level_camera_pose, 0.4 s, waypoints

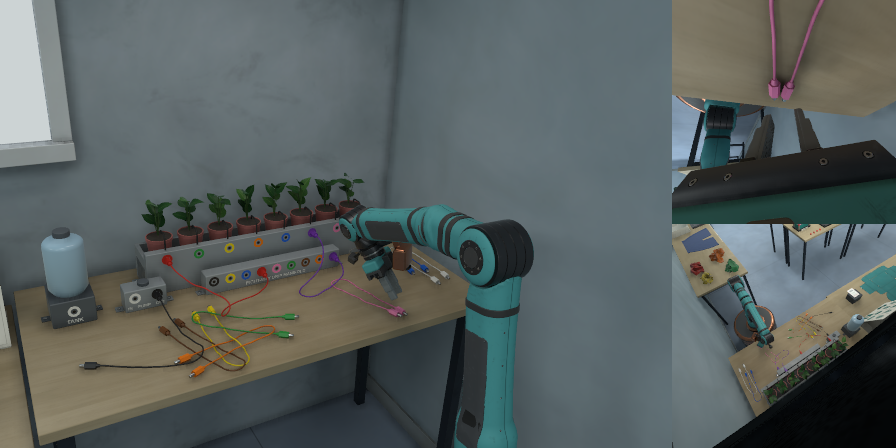R 213 840 1464, 52 82 -23, 42 -2 91, 29. Camera 910, 2 40 92, 100 -5 0
R553710616552582477542498591029

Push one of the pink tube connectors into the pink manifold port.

R553711615544582464564500577029
